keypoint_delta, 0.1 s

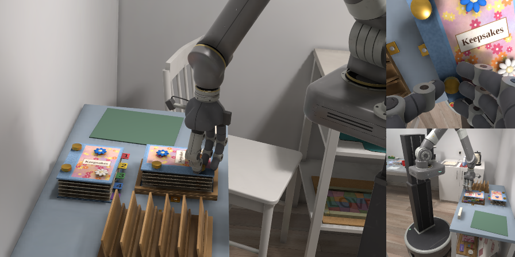R 77 770 1353, 0 100 -1, 42 0 91, 19, tips 0 -20 175, 30 16 177, 0 22 178, -30 16 177. Base. Camera 866, 3 45 89, 100 -7 0

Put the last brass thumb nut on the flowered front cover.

R500501500496500523503500481t500504499i500500500m500494498r500501500 B500500500
